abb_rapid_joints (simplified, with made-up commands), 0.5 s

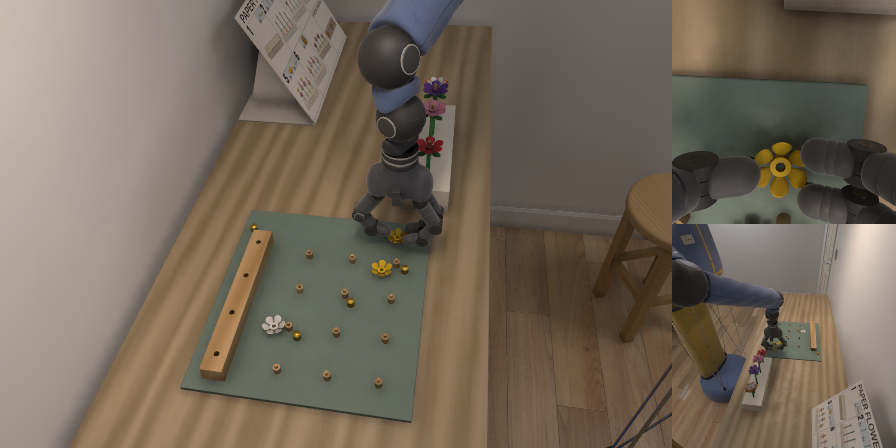R joints 81 32 -115 104 -62 -15 -31, 649 -136 30, -1 0 -100, -98 -20 0, 23, tips 0 -26 158, 15 19 160, -15 19 160. Torso joints 901. Base. Camera 427 575 817, 31 -63 -71, -92 -38 -6
MoveAbsJ [80.6,31.7,-115.5,104.1,-62.1,-14.8,-30.8], v10, fine, tool0;
g_MoveTo 22.8;
Set_thumb [0.0,-26.0,158.4];
Set_index [15.2,19.2,160.0];
Set_middle [-15.2,19.4,159.7];
Set_torso [901.2];
Set_base [0.0,0.0,0.0];

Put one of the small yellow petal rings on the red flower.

MoveAbsJ [81.2,31.9,-115.1,104.6,-62.8,-14.4,-30.4], v20, fine, tool0;
g_MoveTo 19.7;
Set_thumb [0.0,-24.4,157.6];
Set_index [15.2,17.2,158.8];
Set_middle [-15.2,18.8,159.2];
